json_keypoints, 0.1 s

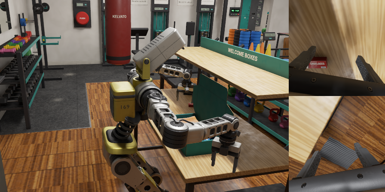R 305 -424 81, 0 0 -100, 70 -71 0, 80. L 458 401 79, 6 17 -98, -85 53 4, 97. Base. Camera -286 -1321 750, 23 91 -33, 97 -24 2
{"right": {"points": [304.8, -424.3, 200.6, 269.4, -388.7, 80.5, 340.2, -460.0, 80.6]}, "left": {"points": [451.4, 380.6, 196.9, 408.7, 432.1, 81.5, 507.8, 370.8, 76.4]}, "base": [0.0, 0.0, 0.000]}

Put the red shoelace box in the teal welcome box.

{"right": {"points": [305.0, -424.2, 200.3, 269.4, -388.6, 80.3, 340.3, -459.9, 80.3]}, "left": {"points": [484.2, 396.9, 194.6, 439.1, 445.6, 78.8, 543.3, 393.1, 75.0]}, "base": [0.0, 0.0, -0.001]}
